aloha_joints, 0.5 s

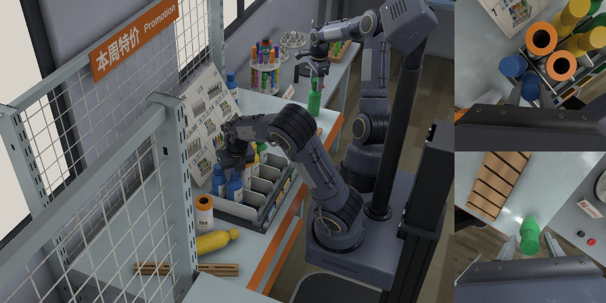R joints 44 17 2 90 -18 61 -75, 357 -533 147, 0 0 -100, 64 -76 0, 58. L joints -9 22 10 112 -25 45 -10, 427 108 151, 15 -14 -98, -70 -71 0, 33. Torso joints 541. Base. Camera -113 1234 1278, 35 -69 -64, -90 -43 -2
[-0.151, 0.376, 0.175, 1.962, -0.443, 0.778, -0.181, 0.30, 0.767, 0.294, 0.040, 1.565, -0.307, 1.060, -1.310, 0.53, 0.541, 0.000, 0.000, 0.000]

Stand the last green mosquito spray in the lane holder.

[-0.152, 0.375, 0.175, 1.962, -0.442, 0.779, -0.182, 0.41, 0.766, 0.299, 0.040, 1.557, -0.306, 1.068, -1.311, 0.00, 0.541, 0.000, 0.000, 0.000]
